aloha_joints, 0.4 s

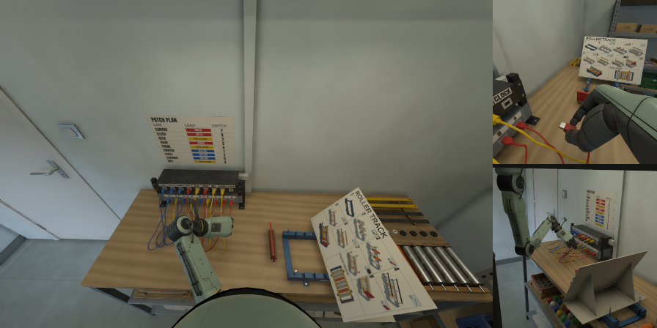R joints -35 6 109 -51 -109 118, 544 103 154, 53 -3 -85, -5 -100 0, 2, tips 21 40 149, 22 70 150, 8 54 76, -14 51 67. Torso joints 763. Base. Head 0 41. Camera 114 1 901, 75 0 -66, 0 -100 0
[-0.609, 0.106, 1.906, -0.888, -1.896, 2.068, 0.02, 0.021, 0.040, 0.149, 0.022, 0.070, 0.150, 0.008, 0.054, 0.076, -0.014, 0.051, 0.067, 0.763, 0.000, 0.000, 0.000, 0.004, 0.722]

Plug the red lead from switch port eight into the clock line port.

[-0.497, 0.183, 1.834, -0.872, -1.880, 2.036, 0.00, 0.023, 0.059, 0.143, 0.025, 0.051, 0.143, 0.008, 0.053, 0.076, -0.014, 0.051, 0.068, 0.763, 0.000, 0.000, 0.000, 0.004, 0.722]
